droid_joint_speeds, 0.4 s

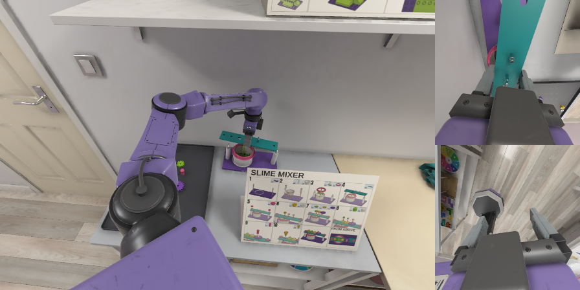R joints 170 -19 -34 129 44 -65 -31, 348 -376 365, 0 0 -100, 0 -100 0, 94. L joints 85 68 82 71 -60 -92 -19, 534 511 173, 0 0 -100, -77 -64 0, 53. Torso joints 815. Base. Head 58 46. Camera 93 69 771, 37 59 -72, 85 -53 0

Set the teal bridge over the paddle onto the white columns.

[0.01, -0.01, 0.00, 0.01, 0.00, 0.00, 0.00, 0.00, -0.06, -0.19, -0.07, -0.24, 0.00, 0.14, 0.14, 0.57, 0.000, 0.000, 0.000, 0.000, 0.00, 0.00]
